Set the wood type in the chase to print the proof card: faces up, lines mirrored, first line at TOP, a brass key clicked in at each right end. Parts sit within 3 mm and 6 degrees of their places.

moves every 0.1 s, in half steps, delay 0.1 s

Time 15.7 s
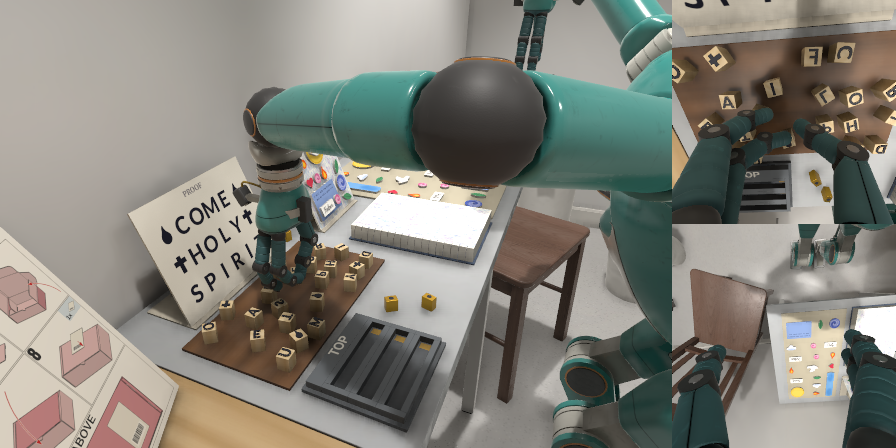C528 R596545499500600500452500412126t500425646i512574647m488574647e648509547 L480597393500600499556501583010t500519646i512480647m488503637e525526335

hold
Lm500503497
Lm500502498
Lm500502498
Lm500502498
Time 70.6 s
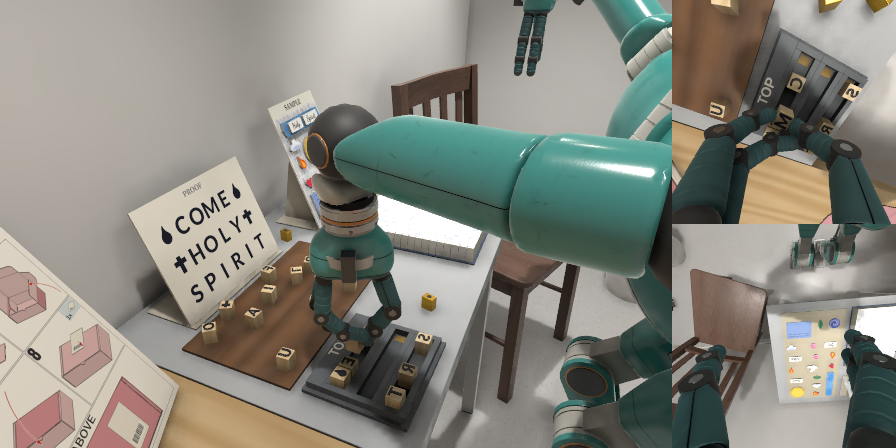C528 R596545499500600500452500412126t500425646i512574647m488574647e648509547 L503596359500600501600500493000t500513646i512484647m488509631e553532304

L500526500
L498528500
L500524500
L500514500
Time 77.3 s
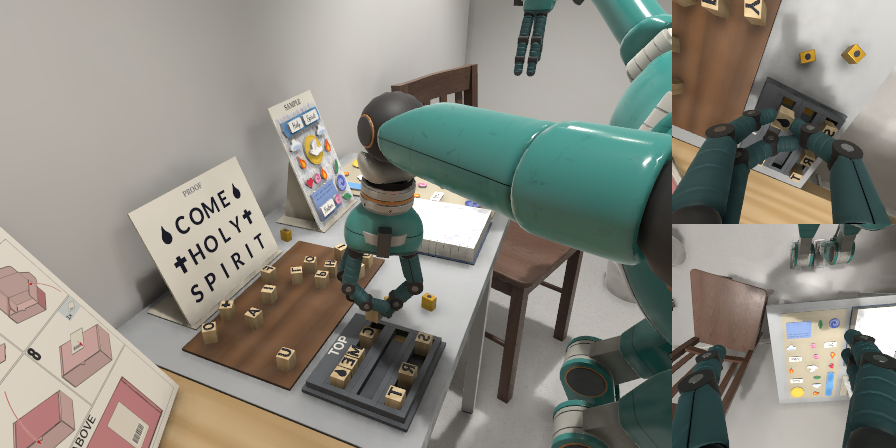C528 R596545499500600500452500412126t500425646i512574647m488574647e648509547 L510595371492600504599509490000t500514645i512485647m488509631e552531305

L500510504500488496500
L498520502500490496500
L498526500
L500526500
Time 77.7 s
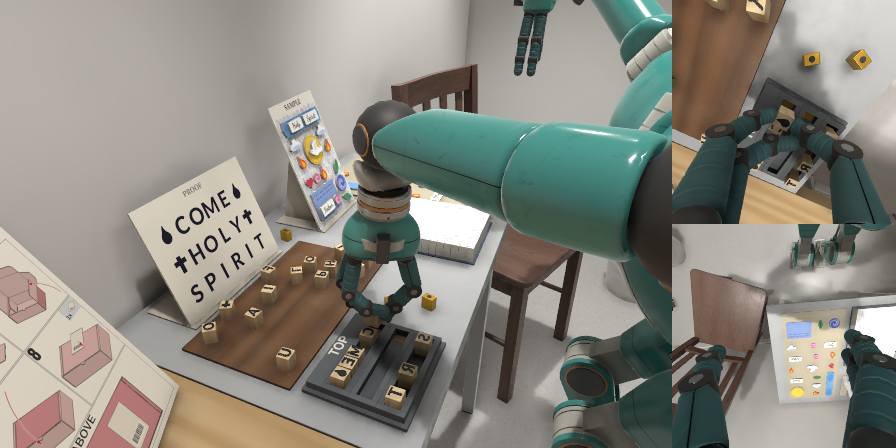C528 R596545499500600500452500412126t500425646i512574647m488574647e648509547 L510599372494600504600506496000t500514645i512485647m488509631e551530306

L500522500
L500514500
hold
hold
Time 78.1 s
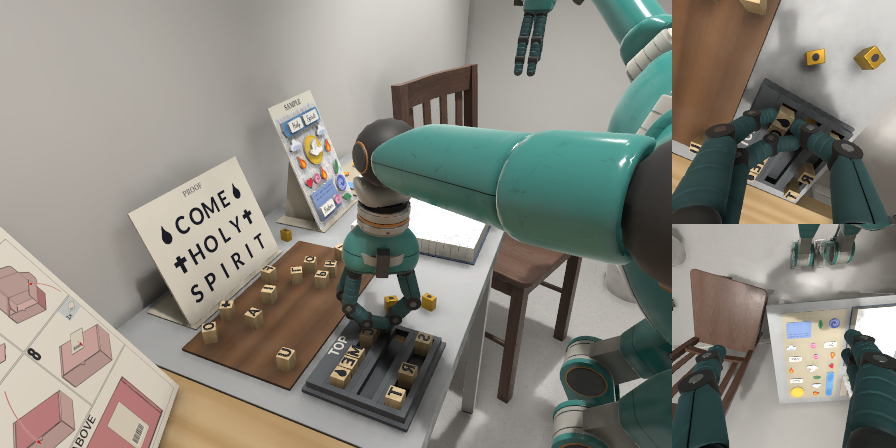C528 R596545499500600500452500412126t500425646i512574647m488574647e648509547 L510602372494600504600506496000t500514645i512485647m488509631e550530306

Lt500504500i500496500
Lt500503499i500497500
Lt500503499
Lt500504500i500497500
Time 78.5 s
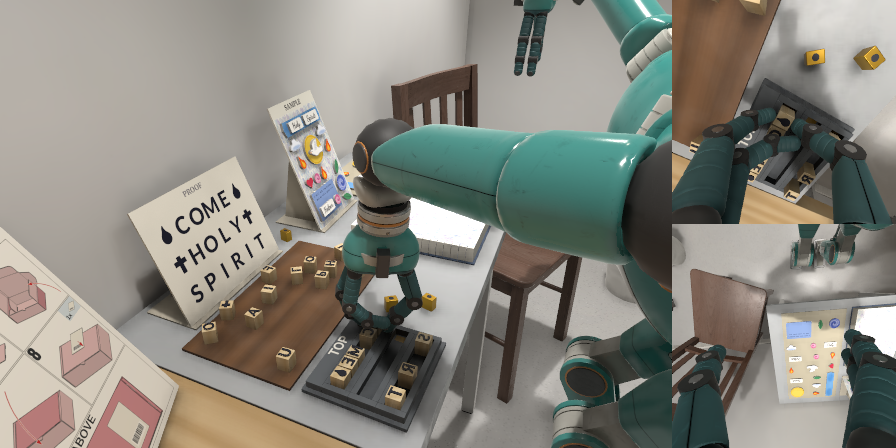C528 R596545499500600500452500412126t500425646i512574647m488574647e648509547 L510602372494600504600506496003t500517645i512482647m488510630e550530306

Lt500502501i500498500
hold
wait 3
L500482500
L500464504t500501500
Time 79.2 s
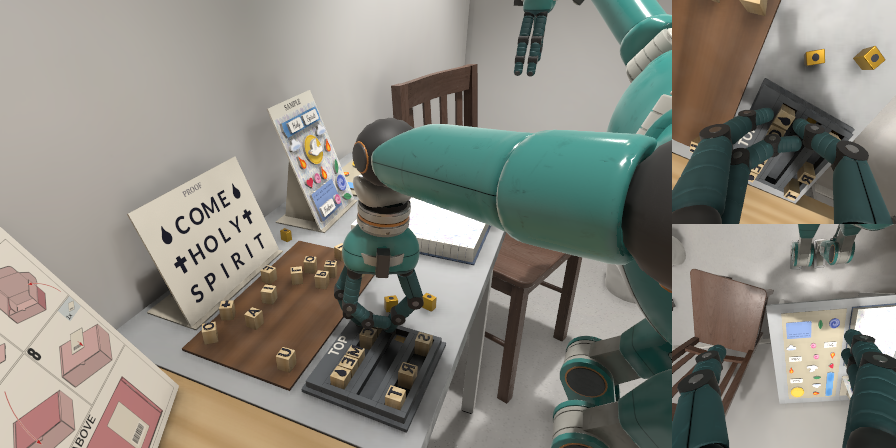C528 R596545499500600500452500412126t500425646i512574647m488574647e648509547 L510601372494600504600506496006t500519646i512481647m488511630e550530306

L498470520498504500500
L496486538498510498500
L492494559498516496500
L488496575496520496500e439466562
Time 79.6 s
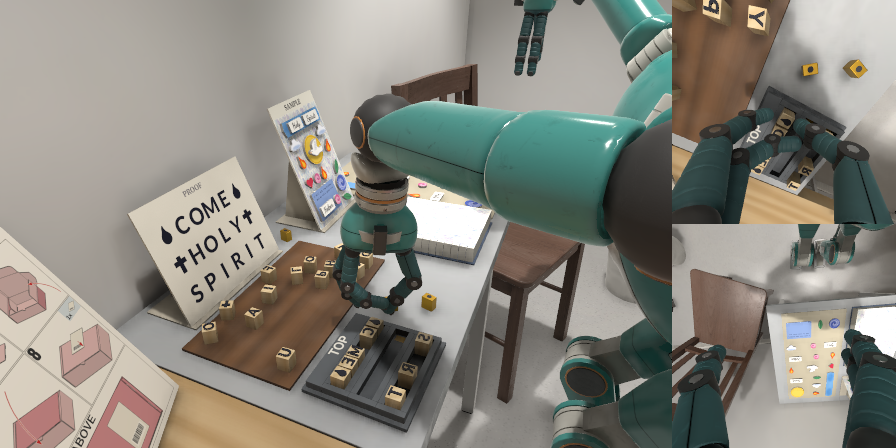C528 R596545499500600500452500412126t500425646i512574647m488574647e648509547 L509596378495600503599505491007t500520646i512481647m488511630e544527312

L489498583496522498500e438460574
L489500585498522498500e443464580
L489506583498522496500
L489506579498522498500
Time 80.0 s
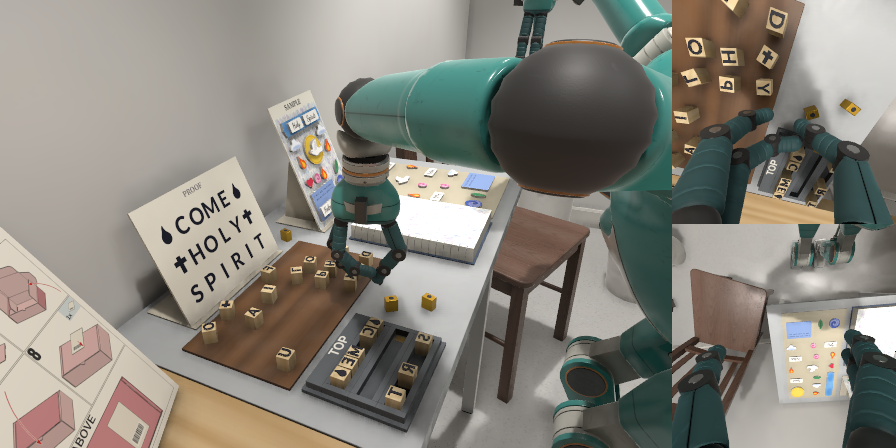C528 R596545499501600500452500412126t500425646i512574647m488574647e648509547 L507596393498600501597502477007t500520646i512481647m488511630e534521325

L491506561498516498500
L496508540498510498500
L498504520
hold
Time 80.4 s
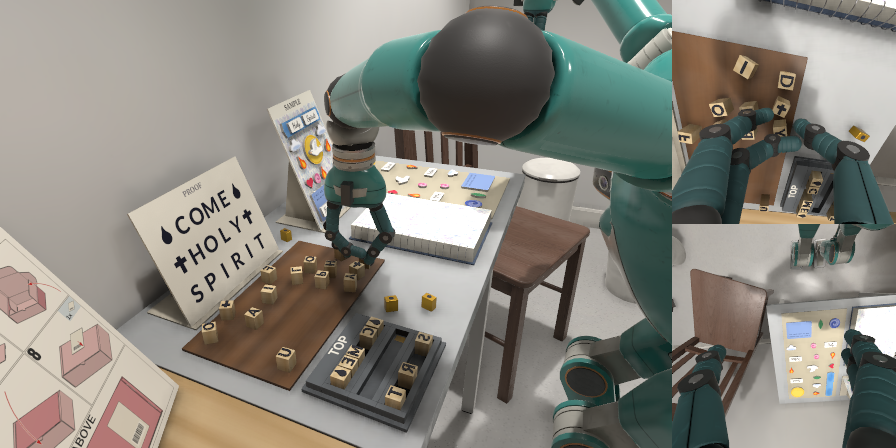C528 R596545499501600500452500412126t500425646i512574647m488574647e648509547 L505597407500600499593500464007t500520646i512481647m488511630e525518340

hold
hold
hold
L500512500
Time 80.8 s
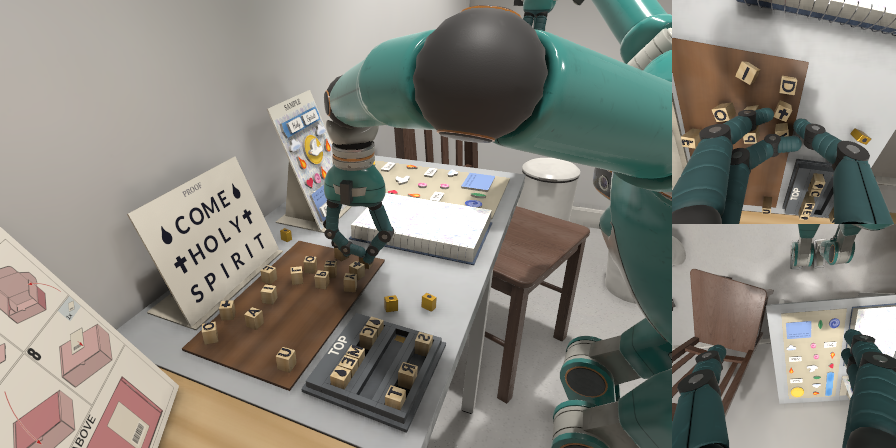C528 R596545499500600500452500412126t500425646i512574647m488574647e648509547 L505597407500600499593500464007t500520646i512481647m488511630e526518340

L500524500
L500526500
L500522500
hold
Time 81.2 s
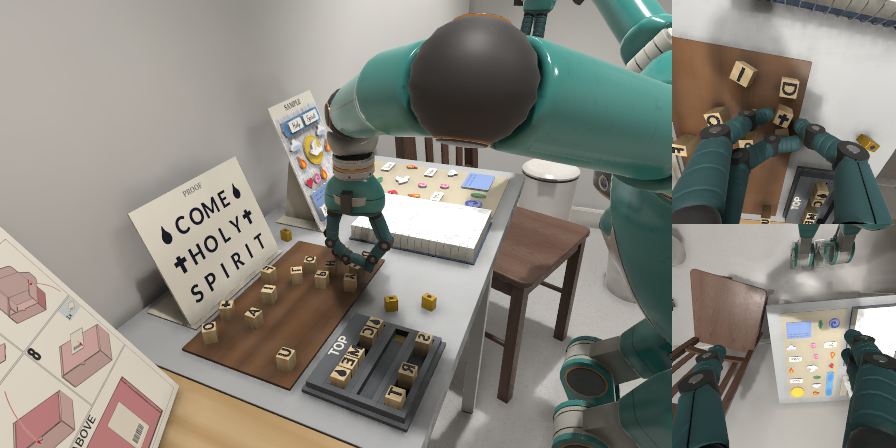C528 R596545499500600500452500412126t500425646i512574647m488574647e648509547 L505602407500600499593500464007t500520646i512481647m488511630e524520340

L500504500
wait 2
Lt500496500i500503500
Li500505500
Lt500496500i500505499
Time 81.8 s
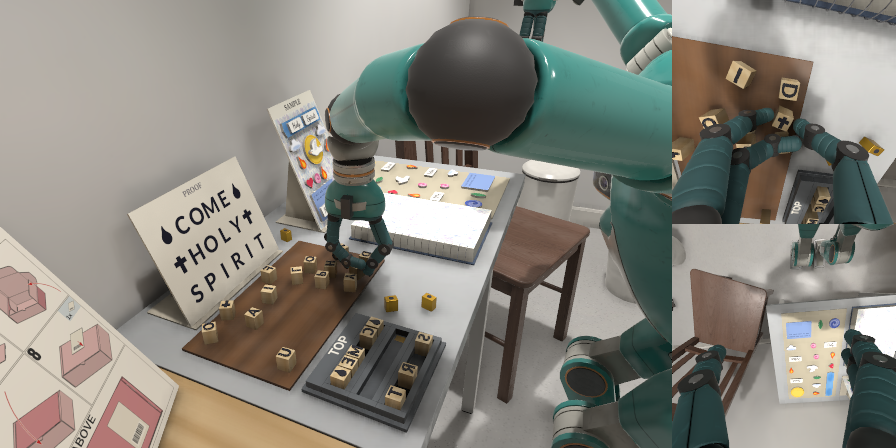C528 R596545499500600500452500412126t500425646i512574647m488574647e648509547 L505603407500600499593500464004t500517646i512483647m488511630e524520340

Lt500495500i500505499
Li500505499
Lt500495499i500505499
Lt500493498i500505499
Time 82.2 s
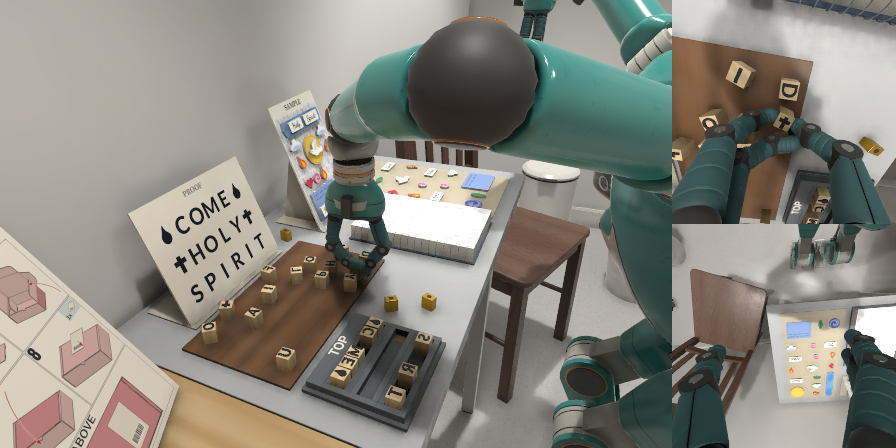C528 R596545499500600500452500412126t500425646i512574647m488574647e648509547 L505603407500600499593500464001t500516647i512486647m488510631e524520340

Lt500491497
hold
Lt500491496i500505498
Lt500491496
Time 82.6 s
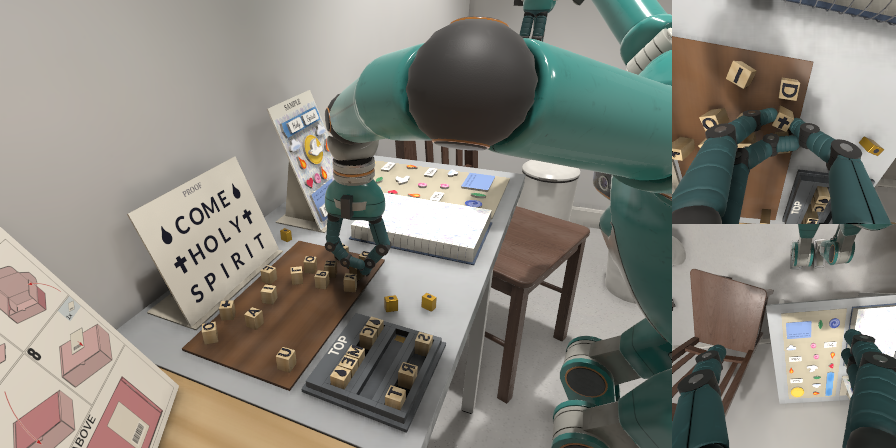C528 R596545499500600500452500412126t500425646i512574647m488574647e648509547 L505603407500600499593500464000t500514646i512485647m488509631e524520340

hold
L500498500
L500488500
L500476502e506486497
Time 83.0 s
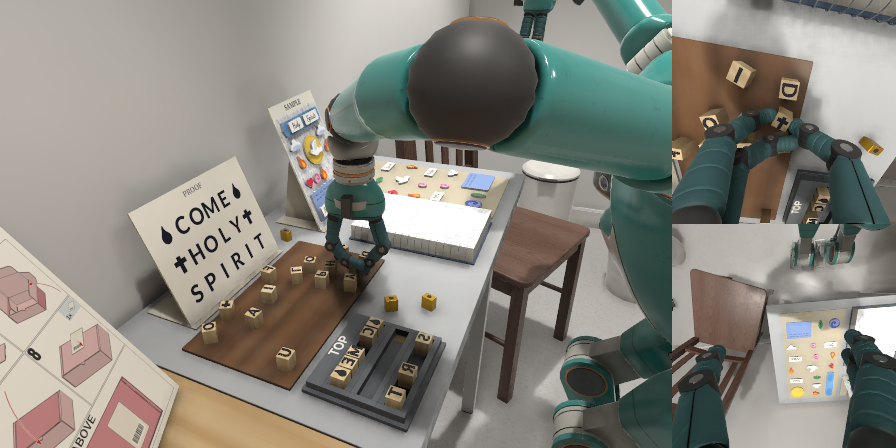C528 R596545499501600500452500412126t500425646i512574647m488574647e648509547 L505602407500600499593500464000t500513646i512484647m488509631e525519340

L500464502
L502460498500496500500
L505472487500482500500
L509488473500464500500
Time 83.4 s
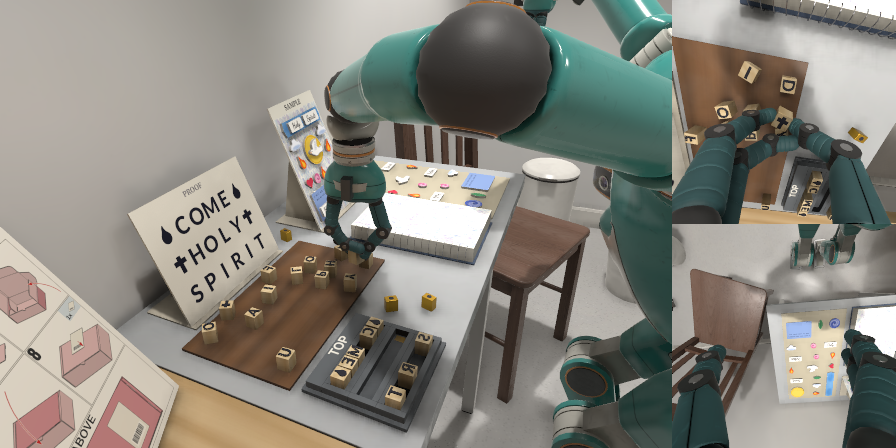C528 R596545499500600500452500412126t500425646i512574647m488574647e648509547 L505594406499600500595500470000t500513646i512484647m488509631e527517338

L513494457500442500500
L518496448502426502500
L520496442500420502500
L520498442500420502500
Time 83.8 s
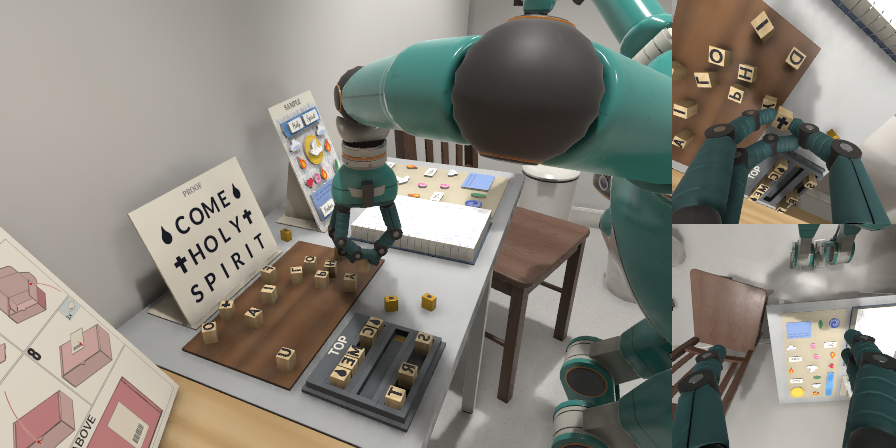C528 R596545499500600500452500412126t500425646i512574647m488574647e648509547 L509593396499600500598501521000t500513646i512484647m488509631e533520327

L520500442500418502500
L520500442500418500500
L520502442498418500500
L521504440498418502500
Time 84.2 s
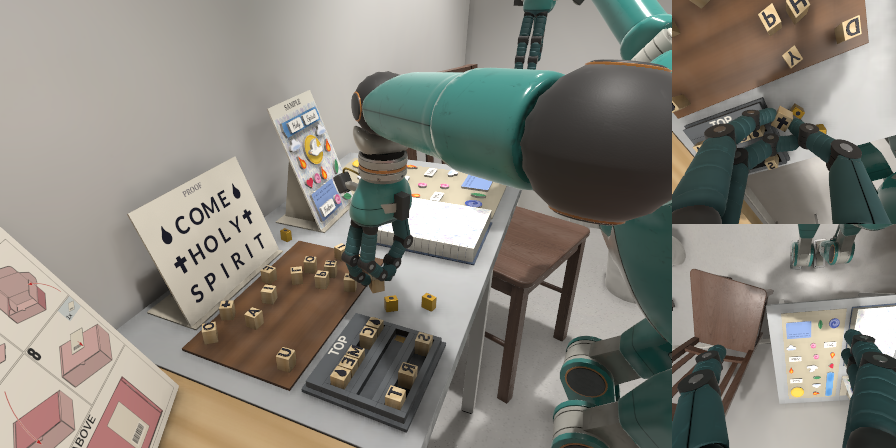C528 R596545499500600500452500412126t500425646i512574647m488574647e648509547 L514593383498600499567502574000t500513646i512484647m488509631e541525315

L520504442498418502500
L520506446498422500500
L515506457498438500500
L509504471498460500500
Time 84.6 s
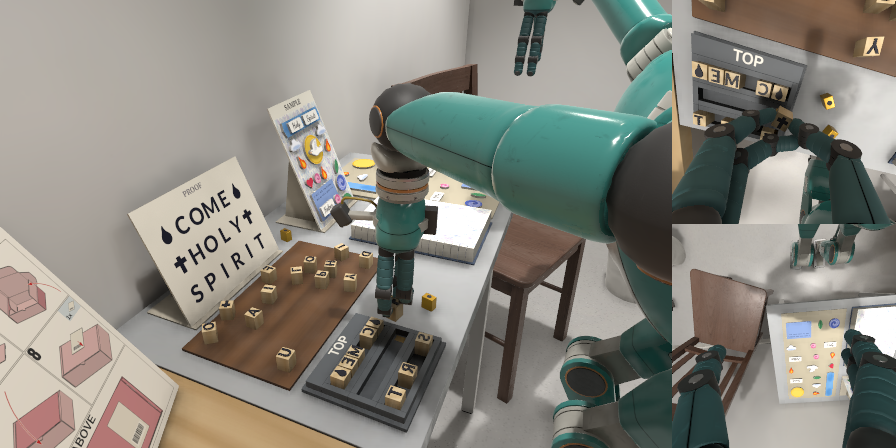C528 R596545499500600500452500412126t500425646i512574647m488574647e648509547 L517594372498600497521503598000t500513646i512484647m488509631e549529308

L505502487498480500500
hold
L500500500
hold
L500504500
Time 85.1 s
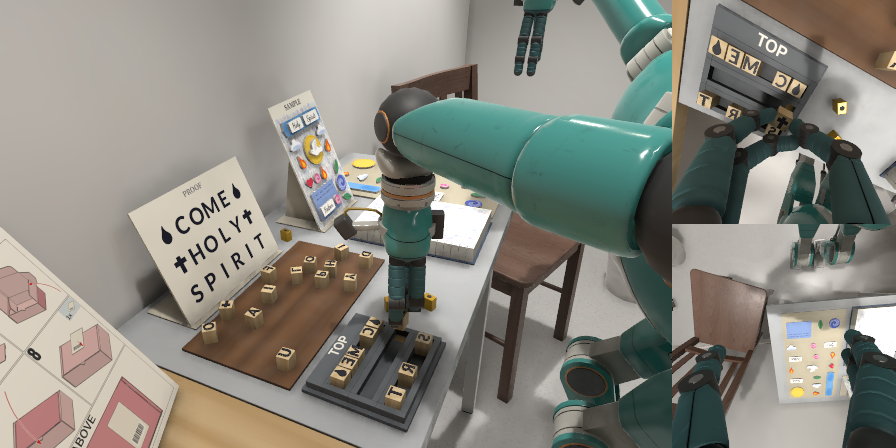C528 R596545499500600500452500412126t500425646i512574647m488574647e648509547 L518595370498600496508504600000t500513646i512484647m488509631e552530305

L500516502500496502500
L498528502500494504500
L500532502500496504500
L500528500
